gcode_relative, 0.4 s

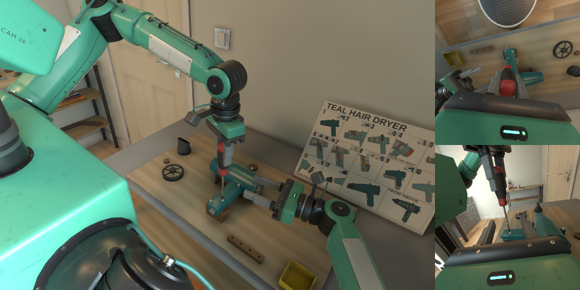R 471 -176 177, -17 99 0, 99 17 -1, 56. L 446 -91 251, 0 -1 -100, 39 92 -1, 29. Base. Camera 39 -394 651, 64 51 -58, 63 -77 2

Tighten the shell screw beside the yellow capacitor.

T2 G91 G1 X1.2 Y-1.2 Z-0.2 A0.2 B0.0 C49.1 S0.1
